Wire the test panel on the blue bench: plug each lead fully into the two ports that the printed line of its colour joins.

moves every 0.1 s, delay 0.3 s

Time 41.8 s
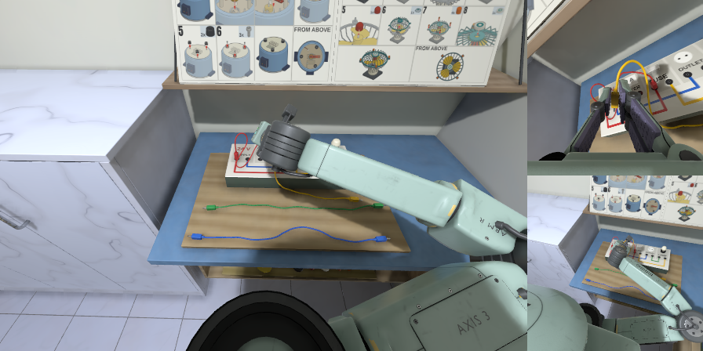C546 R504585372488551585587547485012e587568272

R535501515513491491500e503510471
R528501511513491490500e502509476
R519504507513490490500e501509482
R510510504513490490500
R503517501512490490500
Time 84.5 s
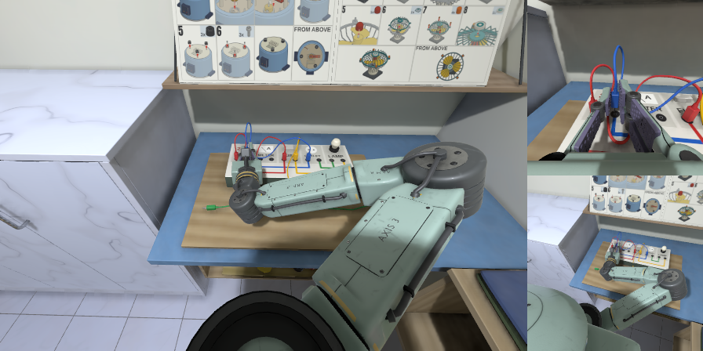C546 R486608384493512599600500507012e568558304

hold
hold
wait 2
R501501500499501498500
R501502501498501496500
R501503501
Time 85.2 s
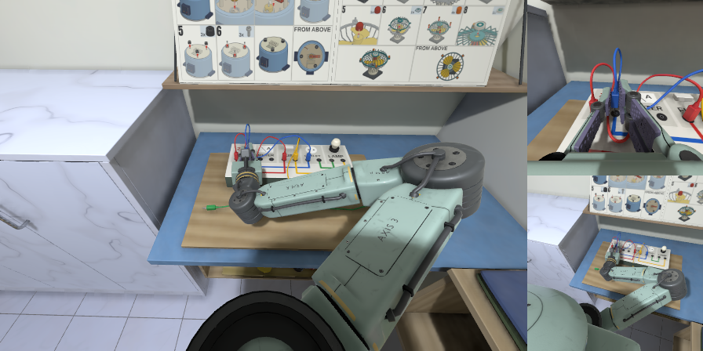C546 R486608384493512599600500507012e568559304

R500504500499500499500
R500506500e499500502
R500506500
R500506500
R500507500
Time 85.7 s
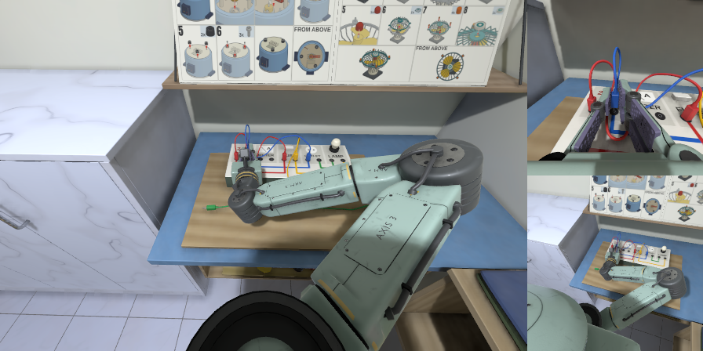C546 R486610384494515599600496506012e567557305

R500507500
R500508500
R500509500
R501509500
R501511501
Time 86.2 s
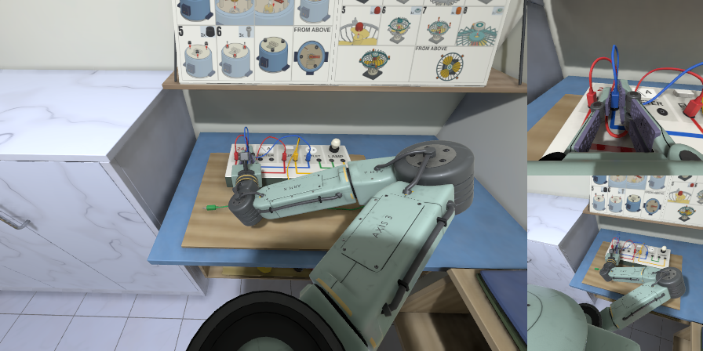C546 R486612384494514599600496506012e566559306

R501514501
R501516501
R501519501
R501521501
R500502502499500500500
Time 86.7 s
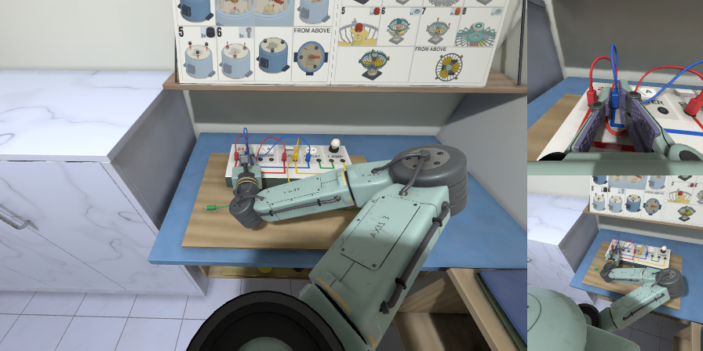C546 R486613385494511599600496506012e566562308

R500502502
hold
hold
hold
hold
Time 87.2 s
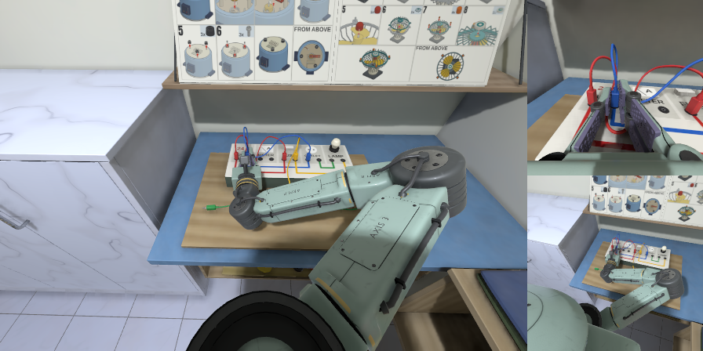C546 R486613384494510599600497506012e567562307

R500499501
R500497501
hold
hold
hold
hold
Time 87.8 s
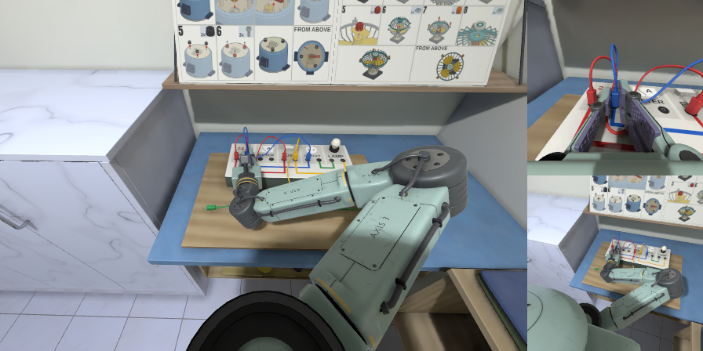C546 R486613384494511599600497506012e567562307

R500500500500500500500
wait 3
R500500500500500500510
R500500500500500500508
hold
hold
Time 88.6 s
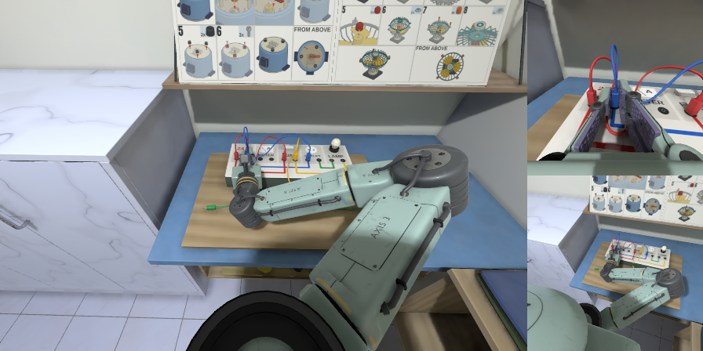C546 R486613384494512599600496506012e567561307

hold
R500498497
R500494493501500500500
R501486490502497500500
R502479488503494501500
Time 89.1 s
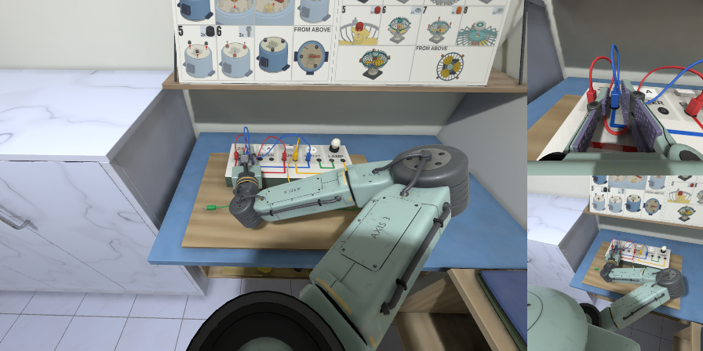C546 R486613384494512599600496506020e567561307

R503470489504491502500
R502463491505487502500e526487456
R504461494506483502500e529493446
R506463497507482502500
R511470497506483500500
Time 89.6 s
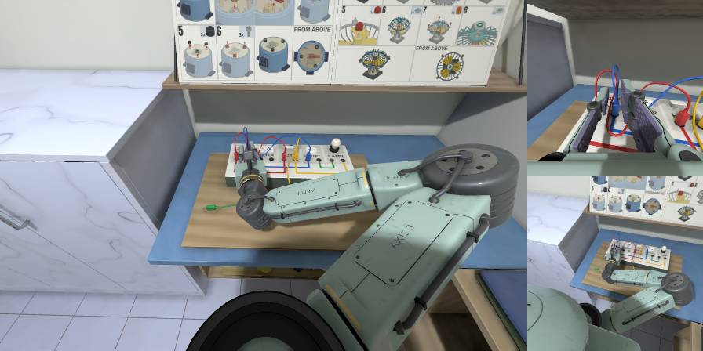C546 R487604379486507599599498514020e571555298

R517477496503484498512
R524486495499486495500
R529493494496488491500
R532497493493490487500
R531498492492492486500
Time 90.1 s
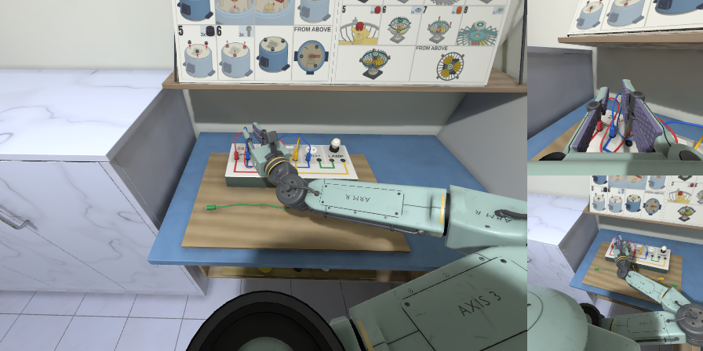C546 R493585377455499589589495545022e584552271

R531499492491492485500
R531500493490492484500
R532499492490492484500
R531499491491492485500
R532500491491492485500
